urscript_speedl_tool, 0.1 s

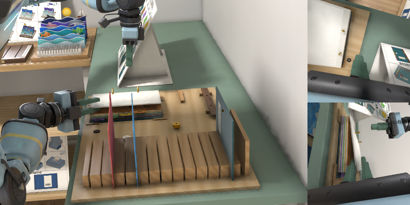R -203 572 1387, 76 9 65, -1 -99 16, 14. L -106 510 1574, -9 100 -1, -6 0 100, 0. Base. Camera 628, -2 38 92, 100 5 0

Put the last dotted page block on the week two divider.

speedl(in_tool([-0.039, -0.011, -0.118, 0.00, 0.00, 0.00]), a=5) # right
rq_move(222) # right
speedl(in_tool([0.000, 0.000, 0.000, 0.00, 0.00, 0.00]), a=5) # left
rq_move(254) # left
set_base([0.000, 0.000, 0.00])
